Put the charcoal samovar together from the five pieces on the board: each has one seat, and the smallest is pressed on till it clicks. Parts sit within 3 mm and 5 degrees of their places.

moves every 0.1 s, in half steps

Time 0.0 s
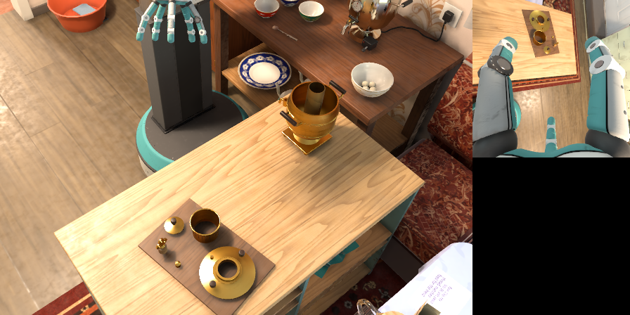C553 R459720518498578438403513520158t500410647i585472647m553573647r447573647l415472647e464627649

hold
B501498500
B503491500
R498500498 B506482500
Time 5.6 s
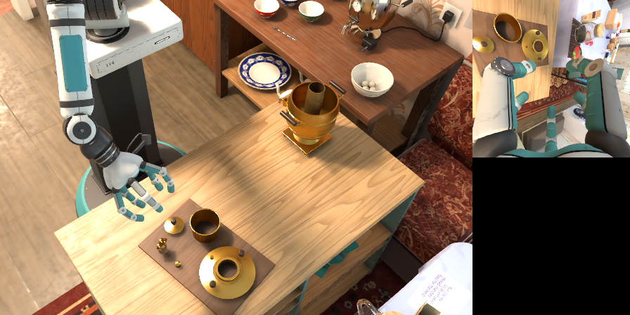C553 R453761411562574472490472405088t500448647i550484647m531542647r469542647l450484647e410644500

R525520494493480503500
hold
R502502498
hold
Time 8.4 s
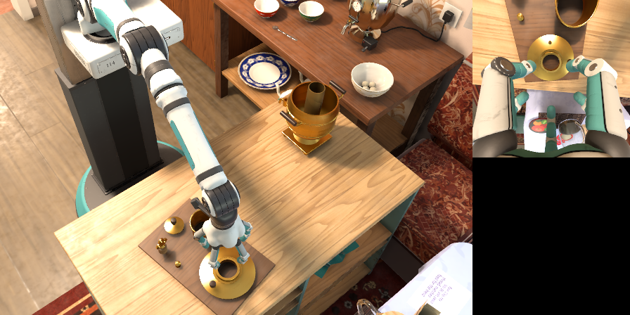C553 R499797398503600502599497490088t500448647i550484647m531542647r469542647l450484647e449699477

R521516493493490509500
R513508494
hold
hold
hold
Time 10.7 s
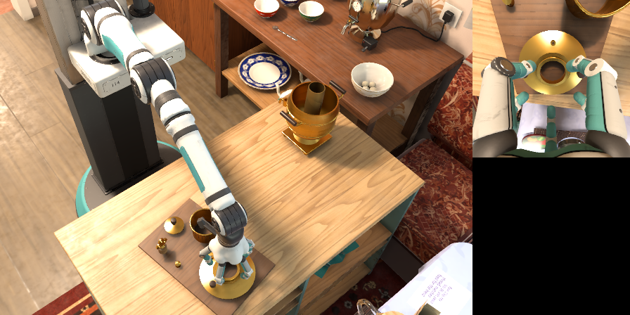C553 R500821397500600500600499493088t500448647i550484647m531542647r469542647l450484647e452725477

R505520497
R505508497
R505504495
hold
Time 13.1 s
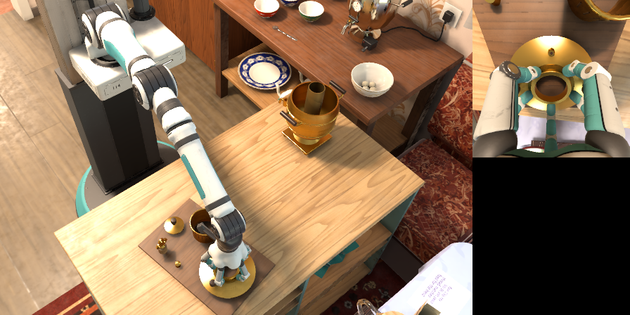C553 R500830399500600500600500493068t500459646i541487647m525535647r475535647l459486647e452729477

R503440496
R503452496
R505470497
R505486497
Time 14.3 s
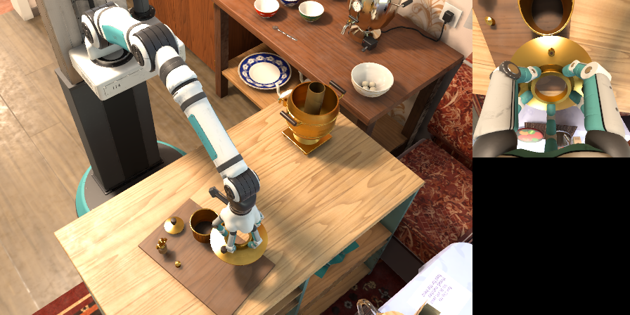C553 R509807416500600500600500490068t500459646i541487647m525535647r474535647l459486647e454705486

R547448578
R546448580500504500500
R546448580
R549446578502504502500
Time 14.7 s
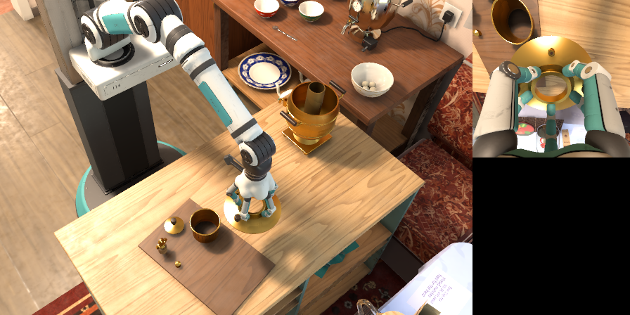C553 R518795434500600500599500488068t500459646i541487647m525535647r474535647l459486647e456691498

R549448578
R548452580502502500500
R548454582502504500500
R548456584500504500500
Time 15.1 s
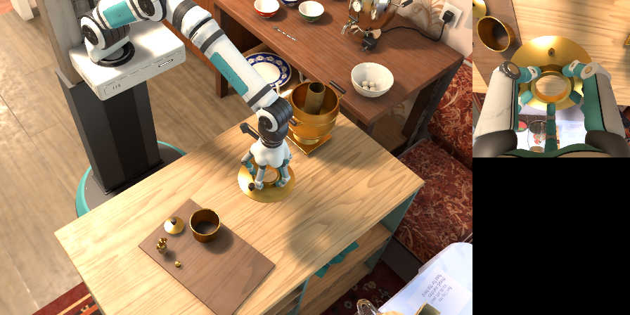C553 R528784453500600500599500485068t500459646i541487647m525535647r474535647l459486647e458683508

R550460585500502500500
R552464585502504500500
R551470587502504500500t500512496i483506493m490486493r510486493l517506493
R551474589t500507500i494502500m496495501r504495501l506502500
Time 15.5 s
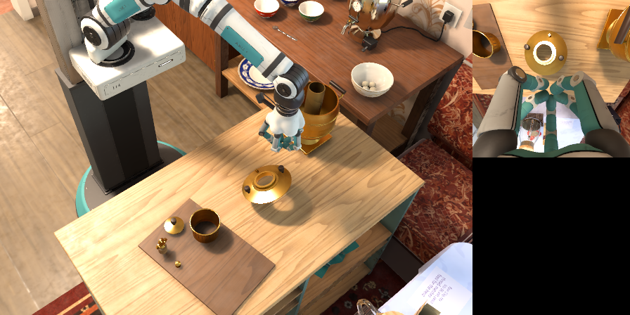C553 R539775473500600500598500483011t500482638i509496635m507509634r493509634l490496634e459678518

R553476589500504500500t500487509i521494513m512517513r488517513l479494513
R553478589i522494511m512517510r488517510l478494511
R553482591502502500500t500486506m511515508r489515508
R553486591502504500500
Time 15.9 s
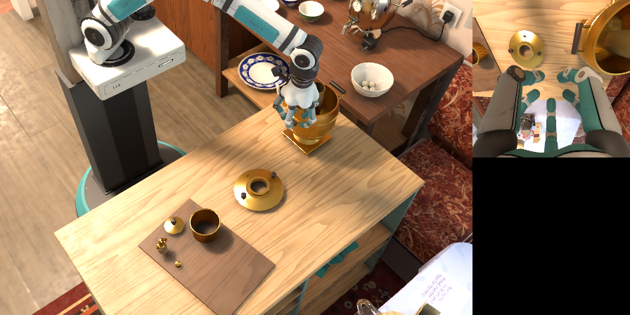C553 R549770493500600500598500480046t500468647i529491646m518525646r482525646l471490646e462676527

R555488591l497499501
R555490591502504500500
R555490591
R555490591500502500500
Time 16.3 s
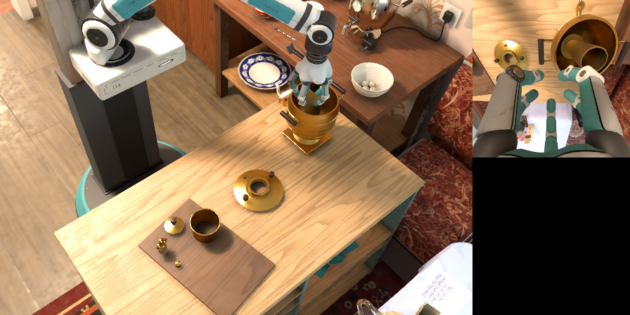C553 R561767514500600500597500477049t500467647i531490646m519526647r481526647l469490646e467678535

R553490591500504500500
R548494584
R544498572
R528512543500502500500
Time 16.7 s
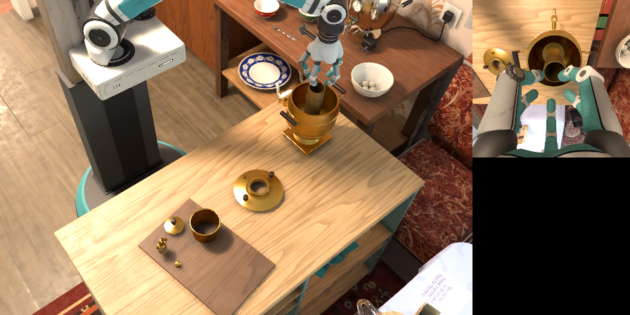C553 R570765531500600500597500476049t500467647i531490646m519526647r481526647l469490646e473683542

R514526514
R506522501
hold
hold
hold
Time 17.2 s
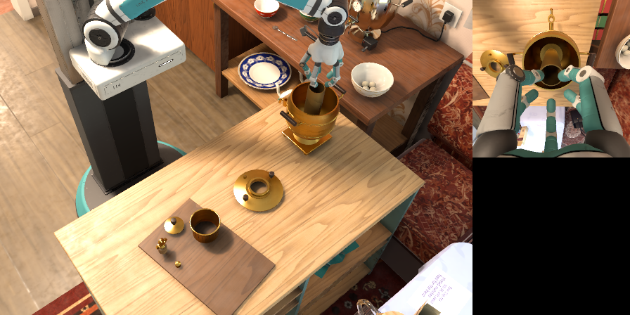C553 R570768532500600500597500475049t500467647i531490646m519526647r481526647l469490646e474684543

hold
R494510489515494494500t500497500i504499501m502503500r498503500l497499500
R479514479528488488500t500493500i507498501m504506500r496506500l493498500
R472514471531488485500t500490500i510497500m506508500r494508500l491497500
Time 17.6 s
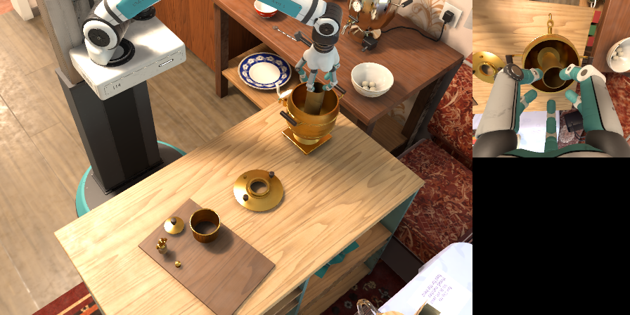C553 R567769529505599514598497480058t500462647i535489647m521530647r479530647l465489646e471681540

R472516473531490483500t500489500i511496500m507509500r493509500l489497500
R470520473529492480500t500489500i511496500m507510500r493510500l489496500
R468520471528494476500t500491500i510497500m506509500r494509500l490497500
R466520470524498473500
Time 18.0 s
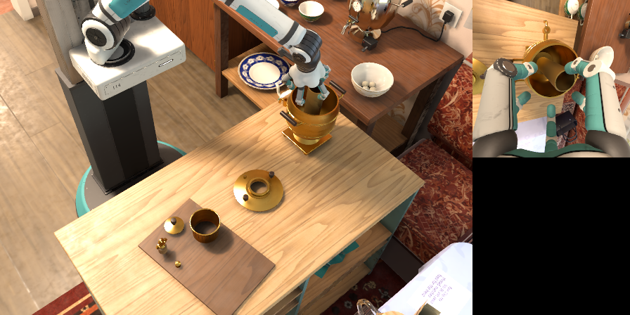C553 R560773524521591535597484484084t500450647i547485647m529540647r471540647l453485647e463675532

R464520468521502471500
R462522468515504468500m501501500r499501500
R459524467509508467500
R453528462501512468500
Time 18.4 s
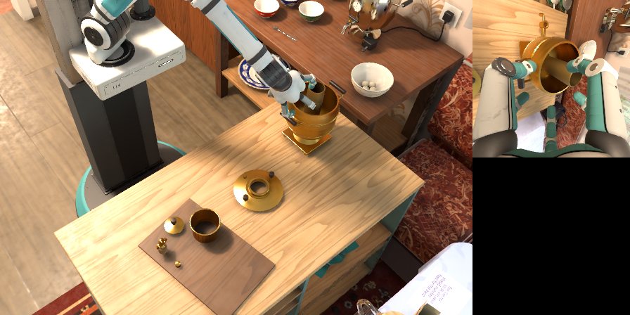C553 R551777517544580542590463477087t500448647i549484647m530542647r470542647l451484647e454669528

R450536456494514473500
R450548444488512488500
R452560434483508503500
R462566431483502518500
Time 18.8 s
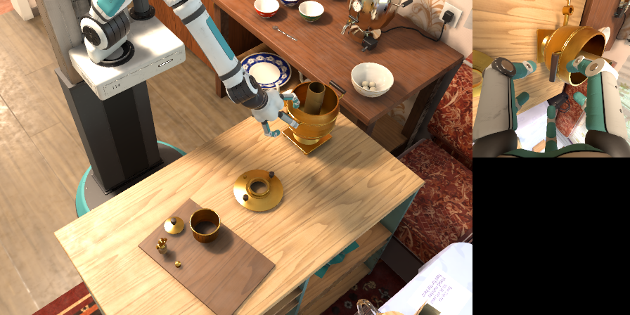C553 R539787504551580530586455474087t500448647i550484647m530542647r470542647l451484647e448667524

R470568433486498528500
R476566434487496532500
R479564438485496534500
R481562440483496534500
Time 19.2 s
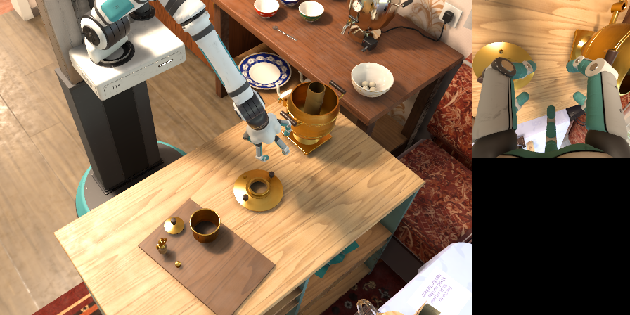C553 R532802489530593522595474481087t500448647i550484647m530542647r470542647l451484647e455674517

R483562443481496533500
R482560445477496533500
R484558447475498531500
R485560453478498527500
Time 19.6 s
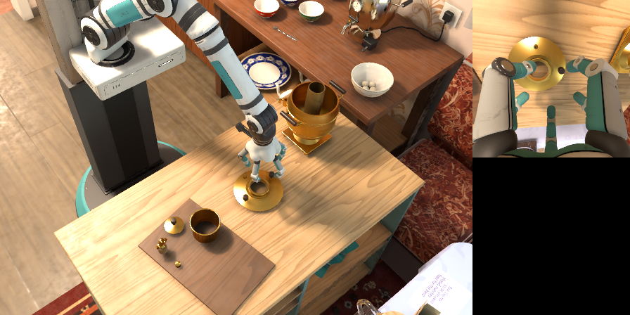C553 R527815477507599507599494486087t500448647i550484647m530542647r470542647l451484647e462683513

R490560462481498521500
R497552479488498512500
R501540494
R502524498
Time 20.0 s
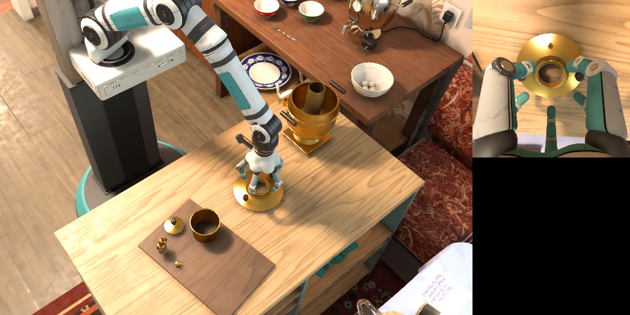C553 R525824473500600501599500487087t500448647i550484647m530542647r470542647l451484647e467691511

R504510499
hold
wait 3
R502504500
hold
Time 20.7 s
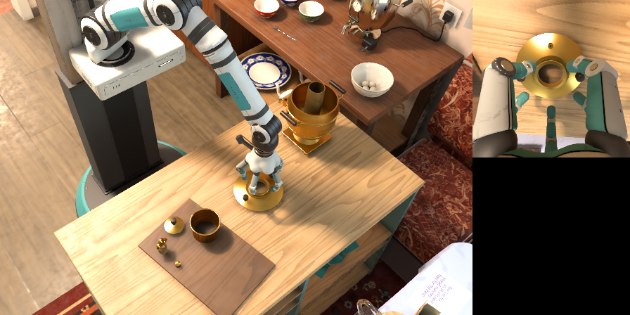C553 R525825473500600501599500487087t500448647i550484647m530542647r470542647l451484647e468691511

hold
hold
R500522502
R497538504
R497542504
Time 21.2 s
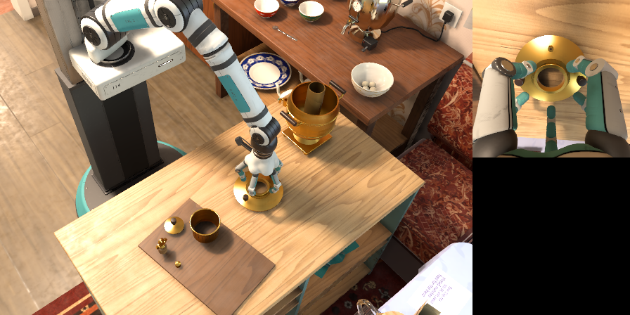C553 R524828474500600501599500487087t500448647i550484647m530542647r470542647l451484647e469693510

R502536500498500500500t500502500i498500500m499498500r501498500l502500500
R502532498t500505500i495501500m497495500r503496500l505501500
R504526499t500509500i492502500m495493500r505493500l508503500
R504518499t500511500i490503500m494491500r506491500l510503500
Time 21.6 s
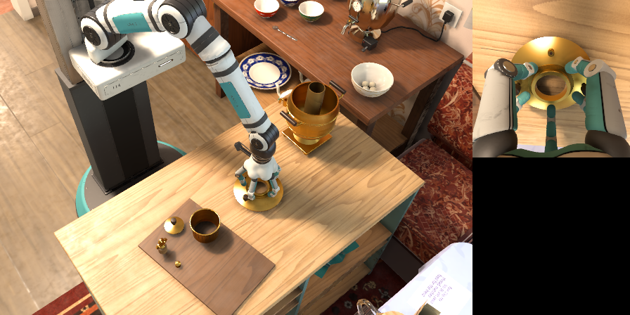C553 R524835474500600500599500487079t500453647i546485647m528538647r472539647l455485647e471697509

Rt500511500i489504500m493491500r507490500l511504500
R502504500i489504500m493491500r507490500l511504500
Rt500508497i490503497m493491497r507491497l511504497
Rt500516493i479507491m486481491r514481491l522507491
Rt500523490i470510486m481474485r519474485l531510485
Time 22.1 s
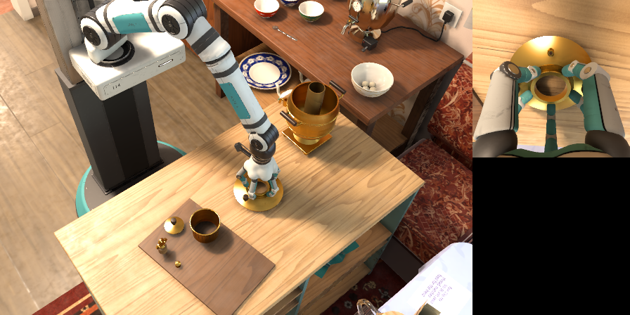C553 R524835474501600500599499487068t500459647i540487647m525534648r474535648l458486647e471697509

hold
Rt500522491
R502504500
R502488500
R502468500
R502448498
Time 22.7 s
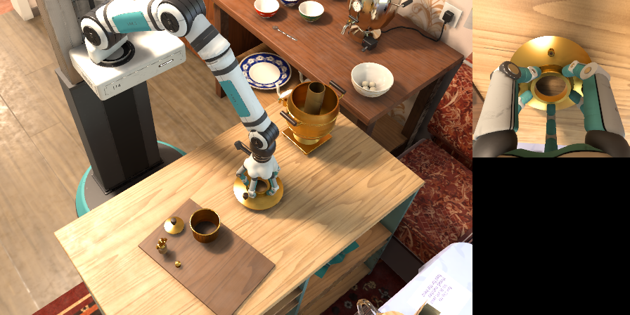C553 R524832474500600500599500487068t500459646i540487647m525534648r474535648l458486647e469695510

R502440498
R504452499
R504470499
R504488499
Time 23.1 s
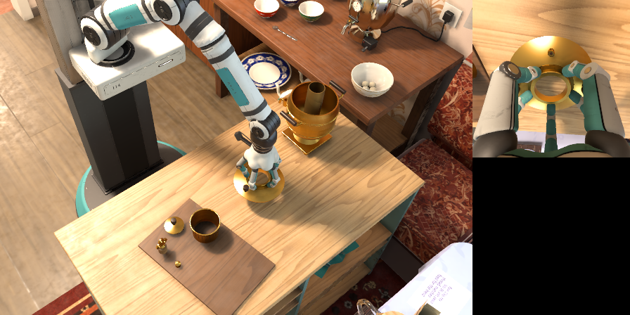C553 R524821474500600500599500487068t500459646i540487647m525534648r474535648l458486647e466688512

R504496499
hold
hold
R512474512500502500500
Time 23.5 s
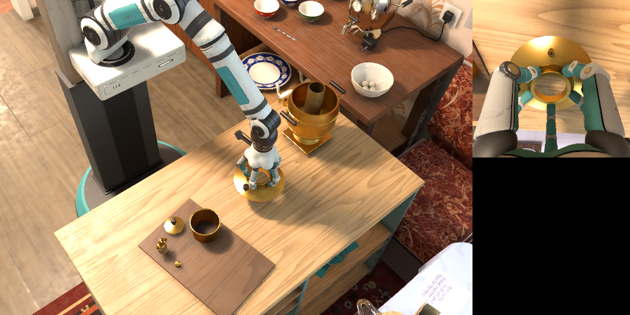C553 R524820474500600500599500487068t500459646i540487647m525534648r474535648l458486647e466688512

R523444524
R528424531500502500500
R529420533500504500500
R533416535
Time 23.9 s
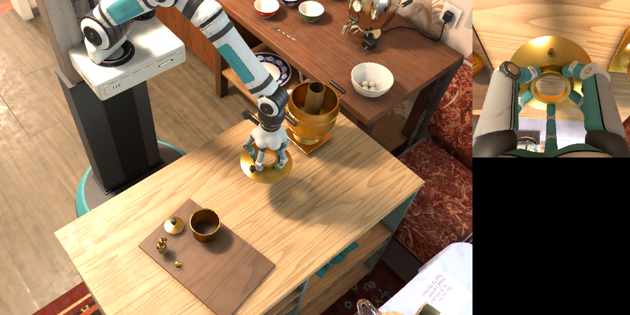C553 R530802481500600499599499485068t500460646i540487647m525534648r474535648l458486647e462680519

R533416535502502502500
R533416535502504500500
R533416535500504500500
R534418540
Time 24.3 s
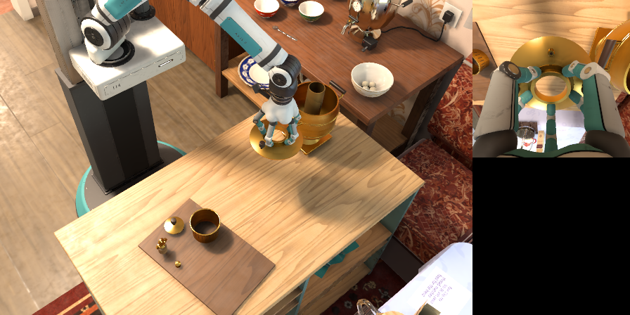C553 R536783490500600499598500482068t500460646i540487647m525534648r474535648l458486647e459673526

R538424542500502500500
R545432549500504500500
R550440556502504500500
R555454565502504500500
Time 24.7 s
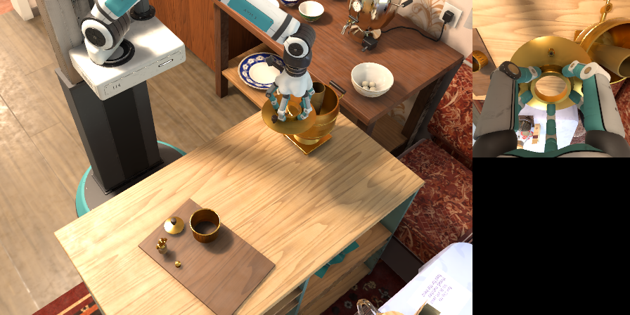C553 R546768502500600500598500480068t500460646i540487647m525534648r474535648l458486647e458671532

R558468570500504500500
R561484574
R563494577500502500500
R565500577500504500500
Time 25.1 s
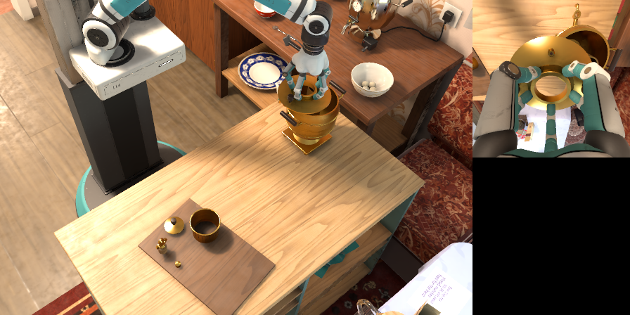C553 R559764519500600499597500477068t500460646i540487647m525534648r474535648l458486647e464674538

R563500575
R557504565502502498500
R546510554502502498500
R529518533500502500500
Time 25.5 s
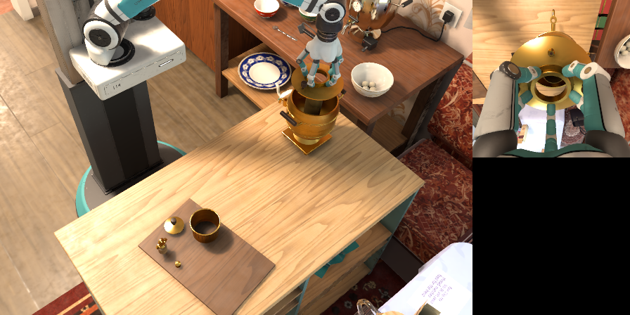C553 R569765532500600500597500476068t500460646i540487647m525534648r474535648l458486647e472681543

R512524512
R506518501
hold
hold
hold
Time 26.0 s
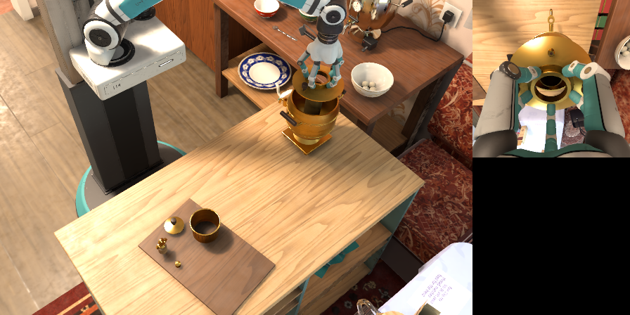C553 R570768533500600500597499475068t500460646i540487647m525534648r474535648l458486647e473683543

R498516498500500490500
R494528499499500484500
R492528499497500483500
R496526499498498488500
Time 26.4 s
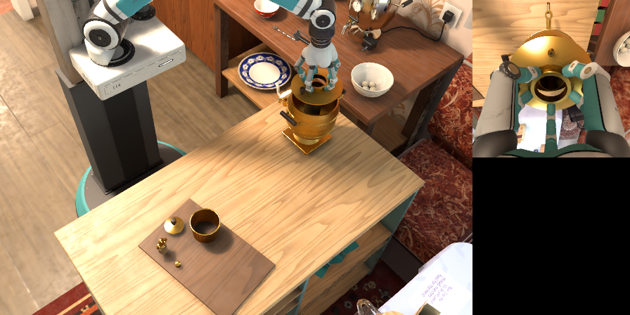C553 R568772533510599498596490475068t500460646i540487647m525534648r474535648l458486647e469678544

R502522498
R510516498500500500500
R512514498501500506500
R512514498500500510500
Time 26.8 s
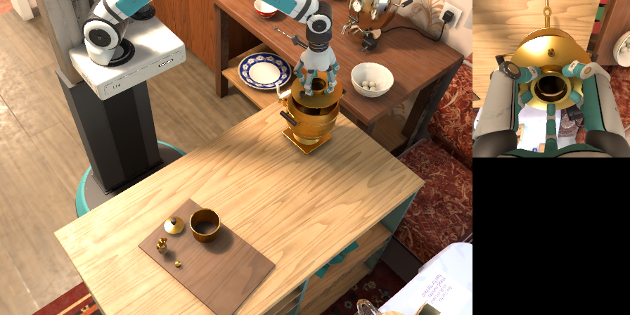C553 R569776533511599499596489476068t500460646i540487647m525534648r474535648l459486647e470679544

R510520498500500512500
R507520497500500512500
R505524497500500510500
R504528499501500506500
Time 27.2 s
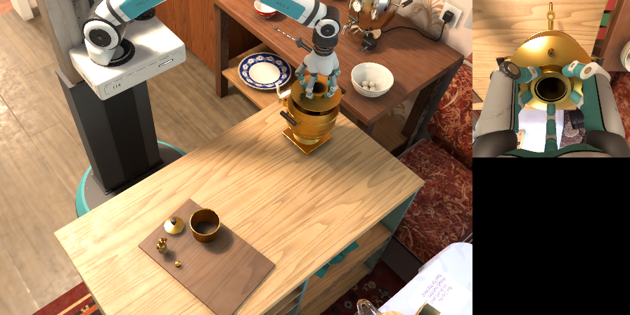C553 R570780533502600499597498476068t500460646i540487647m525534648r474535648l459486647e475685543

R504528499
R502524498
R502520498
R504518499
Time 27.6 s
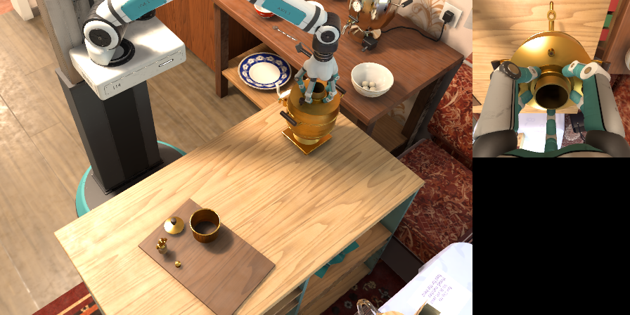C553 R569785533502600500597498476068t500460646i540487647m525534648r474535648l459486647e476687543

R504512499
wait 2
Rt500519492i473508488m483476487r517476487l528509488
Rt500508497i486504495m491487494r510487494l515505495
Rt500496500i501499499m500500498r500500498l501500499
Rt500492500i506498499m504505499r497505499l495499499
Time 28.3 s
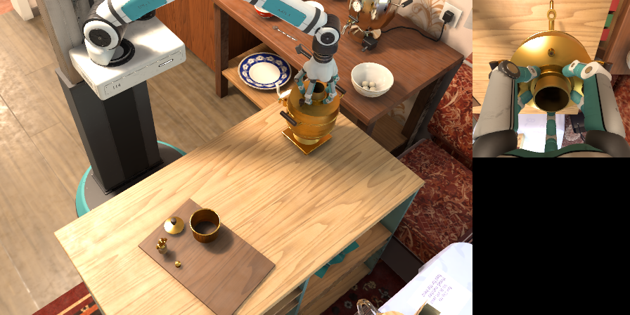C553 R570786532501600500597499476070t500457646i541487646m525535647r475535647l459486647e477687543

Rt500491501i507497500m504506500r496506500l494498500
Rm504506500r496505500
Rt500498500i502499500m502502500r498502500
Rl499500500
hold
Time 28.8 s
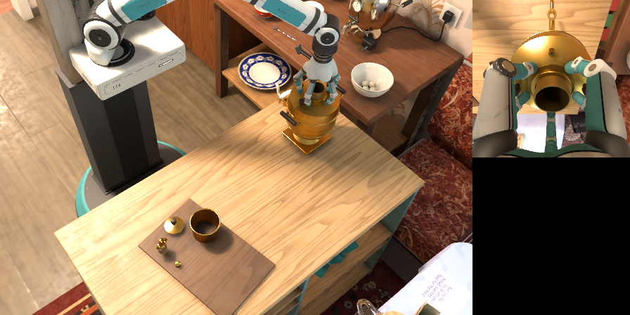C553 R569786532501600500597498476083t500451646i547485646m529540647r471540647l453485647e477687543

Rm499500500
R504498499
R501474496502500500500
R491450491506500499500t500501500i499500500m499499500r501499500l502500500
R472456471515498496500t500505500i496502500m497496500r503496500l505502500
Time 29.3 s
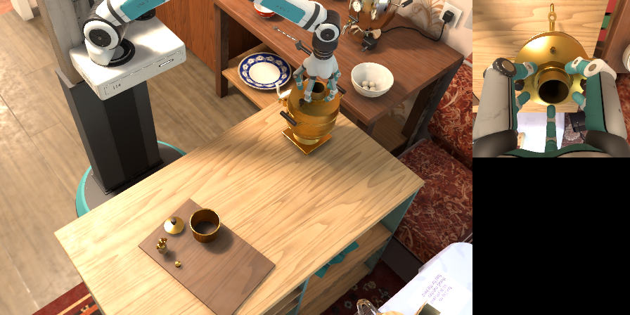C553 R568779532502600502597498476083t500451646i546485646m529540647r471540647l453485647e474684542

R451476450526498492500t500508500i492503500m495493500r505493500l508503500
R441490436530500487500t500511500i490503500m494491500r506491500l510503500
R435494435531502483500t500511500i489503500m493490500r507491500l511503500
R433496435528506478500t500511500i489503500m493490500r507491500l511504500
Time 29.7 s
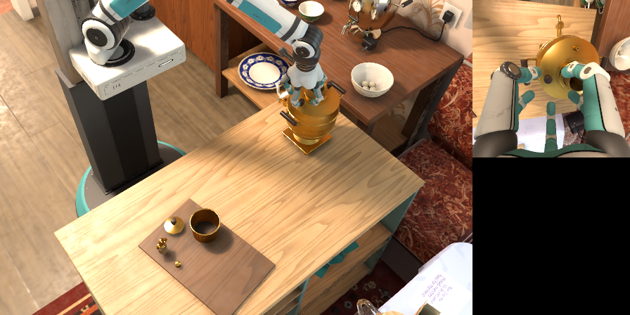C553 R555775520512597522597493476061t500462646i537488646m523531647r477531647l463488647e462674533

R433496435522508475500t500511500i489504500m493490500r507490500l512504500
R431496435518512474500t500505500i495502500m497496500r503495500l505502500
R431496435512514474500t500506498i492503497m495492497r505493497l509503497
R431494437506518473500t500501500i499500500m499499500r501499500l502500500
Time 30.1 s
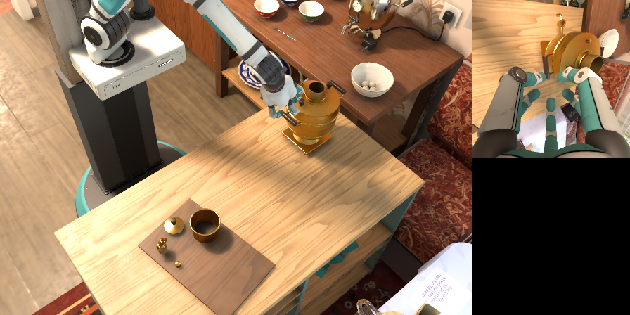C553 R540773505534588533591478465041t500472646i527491646m517523646r483523646l473491646e447665527

R431496437502520472500t500503500i497501500m498497500r502497500l503501500
R431498437498520473500t500502501
R431498437494522477500t500504498i494502498m496494497r504494497l507502497
R429504434490524484500t500512494i483506492m489485491r511485491l518506491
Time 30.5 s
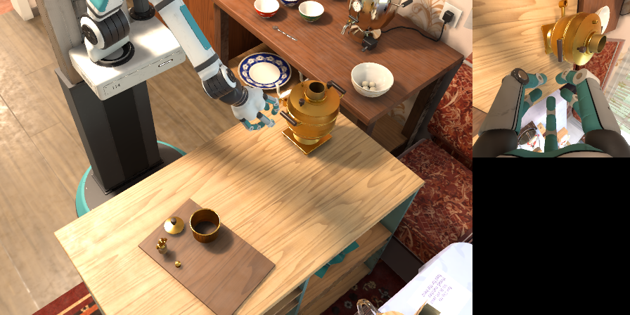C553 R524771491557578525578459452033t500475646i524492646m514520646r485520646l477492646e433659527

R430512432489524492500t500500501i500500501m500501501r500500501l500500501
R432518433490522500500t500501500i498501500m499498500r501499500l502501500
R431526435493520507500t500494504i508497505m506508505r495508505l490497505
R433532437496518514500
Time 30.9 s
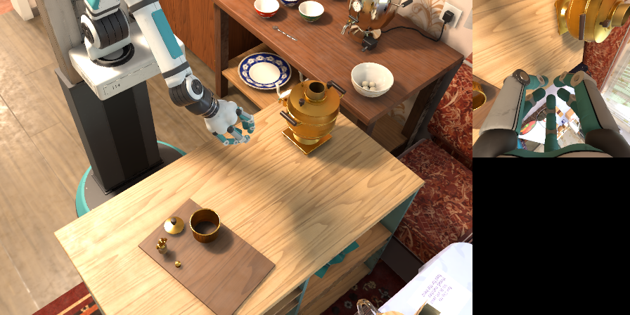C553 R508774476561579510568454442025t500478645i520494645m511516644r488516644l482494645e426657526

R435538437499516518500r497504502
R437542436501516518500
R437544436501516520500i501500500
R435544437501516520500
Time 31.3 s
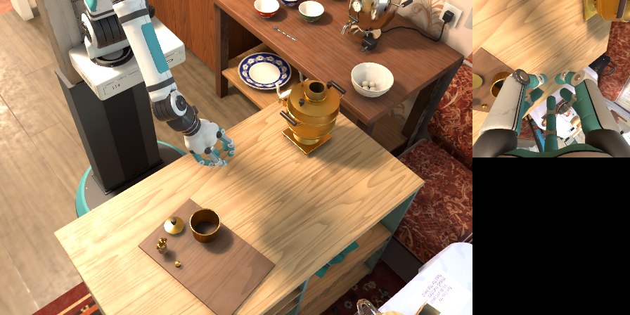C553 R492783462551586503566463434033t500475647i523492647m514520647r485520646l476492647e425659520

R435542435499516520500
R437542436499516520500
R437542436499514520500
R437544438499514518500
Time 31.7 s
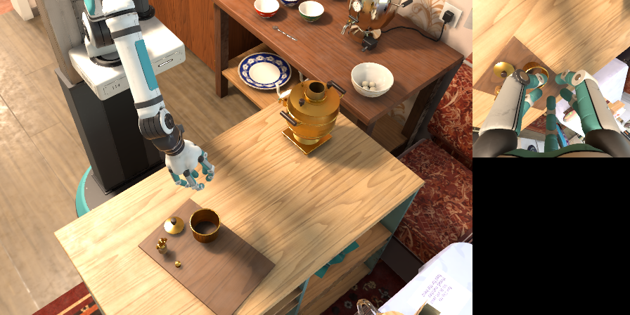C553 R477792447538592498562472427033t500475647i524492647m515520647r485520646l476492647e425663511

R437544438497516518500
R435542435497516518500
R435542435497514518500
R437544438495512517500
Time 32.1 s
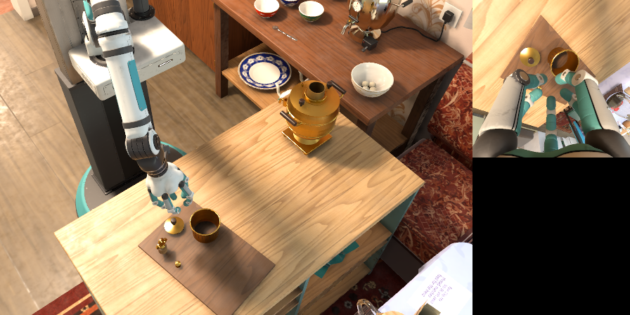C553 R461801433526596493556479420033t500475647i524492647m515520647r485520646l476492647e423668502

R439544440495512517500
R450544446496512514500
R464546458496508510500
R484544475497504506500
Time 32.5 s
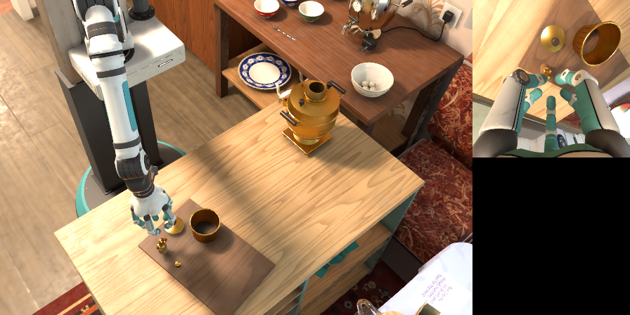C553 R449811422516598489552482416033t500475647i524492647m515520647r485520646l476492647e422675493

R502536488
R507522497
R504508499500500502500
hold
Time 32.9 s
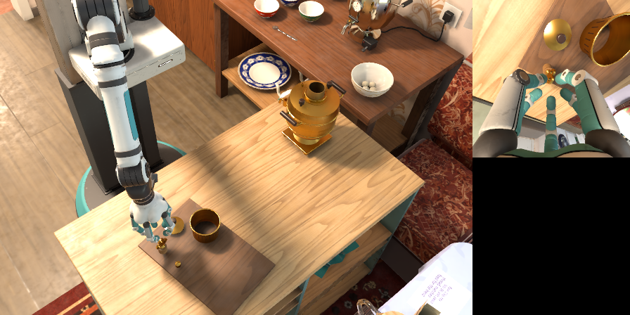C553 R448815420515598488552482416033t500475647i524492647m515520647r485520646l476492647e423678490

hold
R505520491500502500500
R506538485498502500500
R506540487
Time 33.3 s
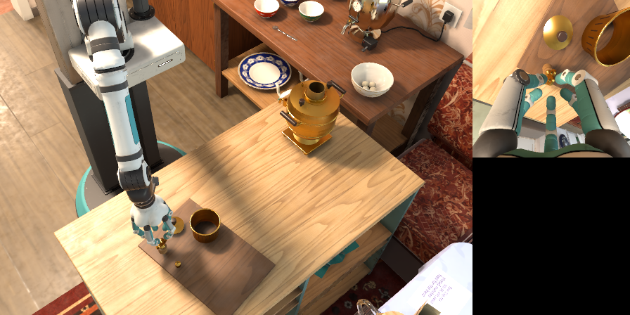C553 R449819418515598488551482416033t500475647i524492647m515520647r485520646l476492647e424681488

R505534491t500503500i498501500m499499500r501499500l502500500
R507530493500502502500t500506500i495502500m497496500r503496500l505501500
R507528495
R504518499500500500500t500506500i495502500m497496500r503496500l505502500
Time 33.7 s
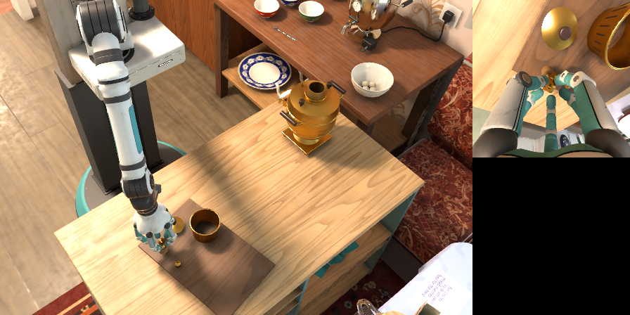C553 R450825417514598488550482416026t500480647i520494647m513517647r487517647l480493647e425686484

Rt500506500i494501500m497496500r503496500l505502500
R502502498t500506499i499500499m497496500r503496500l505502500
Rt500506500m497496500r503496500l505502500
Rt500506500m497495500r503496500l506502500
